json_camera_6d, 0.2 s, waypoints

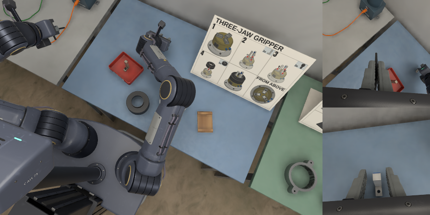R 17 -340 1101, 36 -41 84, 86 48 -13, 34. L -372 -270 779, 9 -41 91, 95 -24 -21, 4. Base. Camera 1915, 0 -26 -96
{"right": {"position": [0.017, -0.340, 1.101], "rotation": [0.354, -0.775, -0.523, 0.865, 0.484, -0.134], "gripper": 0.034}, "left": {"position": [-0.372, -0.270, 0.779], "rotation": [-0.306, -0.878, -0.367, 0.947, -0.242, -0.209], "gripper": 0.004}, "base": [0.000, 0.000, 0.000]}

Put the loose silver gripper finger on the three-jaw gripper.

{"right": {"position": [0.016, -0.341, 1.101], "rotation": [0.357, -0.773, -0.524, 0.862, 0.489, -0.134], "gripper": 0.000}, "left": {"position": [-0.372, -0.269, 0.778], "rotation": [-0.305, -0.878, -0.368, 0.948, -0.242, -0.209], "gripper": 0.000}, "base": [0.000, 0.000, 0.000]}
